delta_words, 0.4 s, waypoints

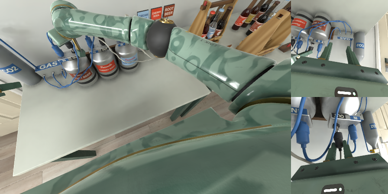R -361 310 452, -62 62 48, -61 0 -79, 22. L -486 317 205, -15 71 69, -98 0 -21, 45. Base. Camera 594, 0 89 46, 100 0 0

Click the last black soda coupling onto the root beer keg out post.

R right 1 down 17 near 1 tipaway 0 close 22 L right 0 B500500500
